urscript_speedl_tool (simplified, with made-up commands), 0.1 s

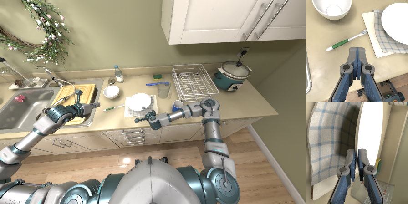R -68 685 425, -38 52 77, -24 -86 46, 4. L -361 551 376, 24 67 70, 97 -12 -22, 0. Base. Head -5 54. Camera 1683, 0 81 59, 100 0 0

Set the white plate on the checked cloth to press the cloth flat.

right: speedl(in_tool([0.001, -0.085, 0.062, 0.10, 0.00, -0.02]), a=5)
right: rq_move(255)
left: speedl(in_tool([0.000, 0.000, 0.000, 0.00, 0.00, 0.00]), a=5)
left: rq_move(255)
set_base([0.000, 0.000, 0.00])
set_head([0.00, 0.00])
